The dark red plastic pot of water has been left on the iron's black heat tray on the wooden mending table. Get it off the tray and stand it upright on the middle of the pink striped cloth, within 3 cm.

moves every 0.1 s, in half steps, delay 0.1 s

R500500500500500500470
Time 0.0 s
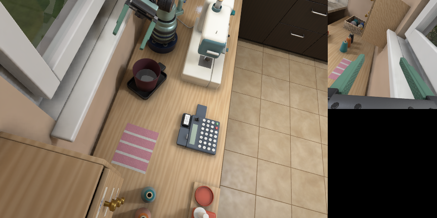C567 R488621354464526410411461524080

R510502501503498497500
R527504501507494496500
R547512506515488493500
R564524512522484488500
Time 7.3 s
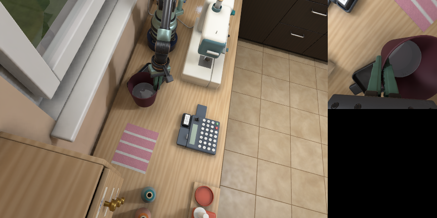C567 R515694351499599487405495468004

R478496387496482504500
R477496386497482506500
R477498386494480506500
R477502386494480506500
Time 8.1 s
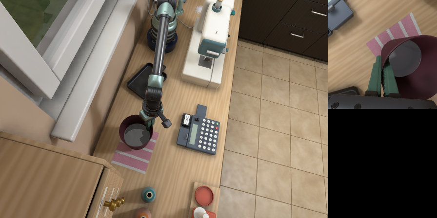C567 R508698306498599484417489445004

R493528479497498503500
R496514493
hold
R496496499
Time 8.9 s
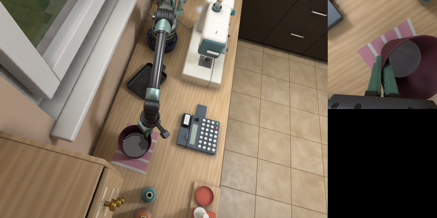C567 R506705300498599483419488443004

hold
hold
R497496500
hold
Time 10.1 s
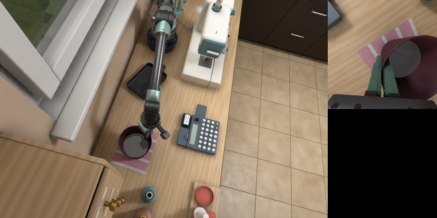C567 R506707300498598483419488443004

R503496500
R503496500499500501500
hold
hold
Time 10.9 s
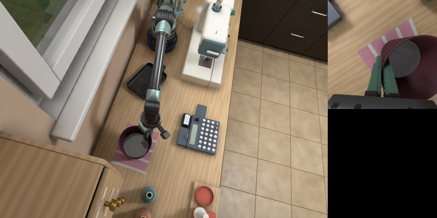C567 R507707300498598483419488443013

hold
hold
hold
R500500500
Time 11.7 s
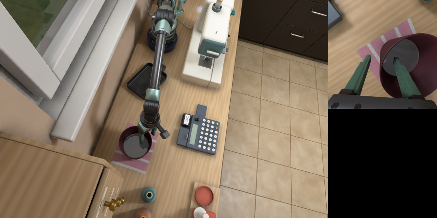C567 R506705300498598481419487443051

R502426510487500502500
R502412513483500503500
R502404513477500503500
R502408510473500505500
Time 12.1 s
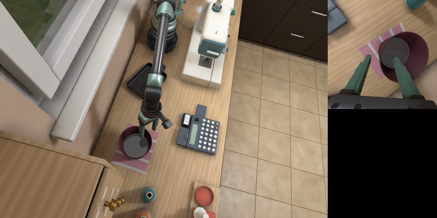C567 R506691302496596473419481444051

R502428507477500503500
R501452504483500503500
R501476501
R500492500497500500500
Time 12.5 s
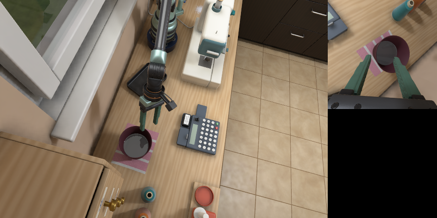C567 R507675304494590457420470448051

hold
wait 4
R503502500
hold
hold
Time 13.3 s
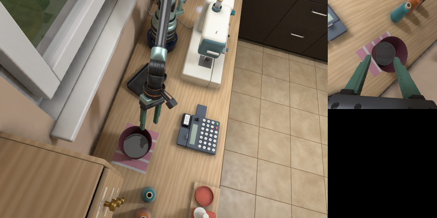C567 R507675304494590456420470448051

hold
hold
hold
hold
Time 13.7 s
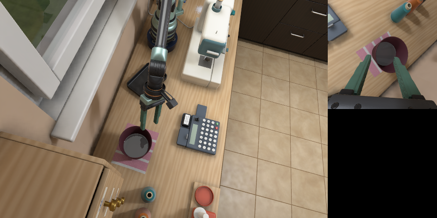C567 R507675304494590456420470448051

hold
hold
hold
hold
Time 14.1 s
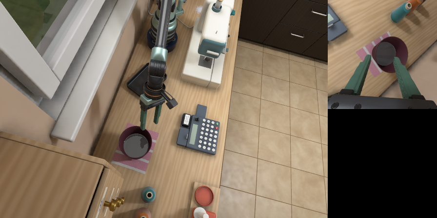C567 R507675304494590456420470448051

done
